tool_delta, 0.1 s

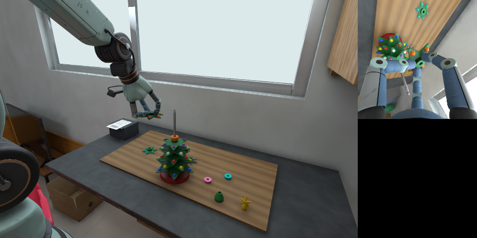R -104 228 652, 28 87 40, 49 -49 72, 18, tips 0 -12 132, 18 8 147, -17 9 147. Base. Camera 482, 0 36 93, 100 0 0

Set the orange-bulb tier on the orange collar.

R488511486500505489486t500500500i495499498m505499498 B500500500
